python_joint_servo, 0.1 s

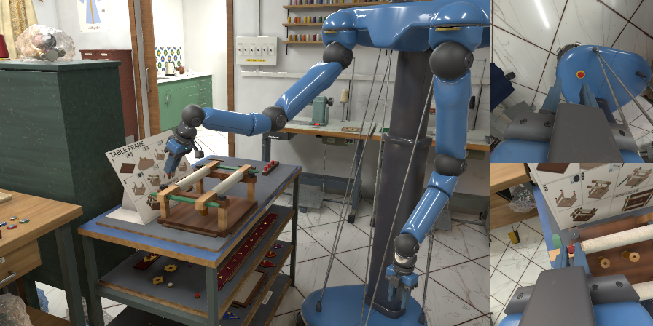R joints 7 48 56 -24 -87 55, 735 -384 1014, 22 -43 -88, -90 -43 -1, 14. L joints -2 -23 69 0 -46 2, 175 213 567, 0 0 -100, 0 -100 0, 38. Torso joints 722. Base. Camera 1280 782 1436, -57 -76 -30, -80 60 0
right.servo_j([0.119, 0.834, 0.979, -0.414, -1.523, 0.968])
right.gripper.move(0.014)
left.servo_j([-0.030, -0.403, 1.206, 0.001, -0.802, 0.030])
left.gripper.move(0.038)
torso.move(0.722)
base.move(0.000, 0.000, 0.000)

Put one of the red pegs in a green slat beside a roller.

right.servo_j([0.061, 0.857, 0.911, -0.428, -1.480, 0.990])
right.gripper.move(0.000)
left.servo_j([-0.033, -0.403, 1.207, 0.000, -0.802, 0.033])
